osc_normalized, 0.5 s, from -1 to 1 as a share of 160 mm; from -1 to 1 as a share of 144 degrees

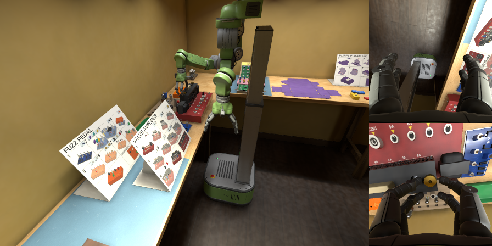R 393 122 187, 3 -1 -100, 12 99 0, 33, tips 19 -24 147, 18 25 146, -18 23 146, -18 -23 146. L 45 574 203, 0 0 -100, 99 12 0, 126, tips 18 74 147, 18 -74 147, -18 -74 147, -18 74 147. Base. Camera -44 1382 722, 28 -81 -51, -95 -30 -4

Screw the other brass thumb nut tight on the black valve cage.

[-0.064, 0.103, -0.002, -0.001, -0.002, 0.436, 0.49, 0.000, 0.000, 0.000, 0.000, 0.000, 0.000, 0.000, 0.000, 0.000, 0.000, 0.000, 0.000, 0.000, 0.000, 0.000, 0.000, 0.000, 0.000, -1.00, 0.000, 0.000, 0.000, 0.000, 0.000, 0.000, 0.000, 0.000, 0.000, 0.000, 0.000, 0.000, 0.000, 0.000, 0.000]
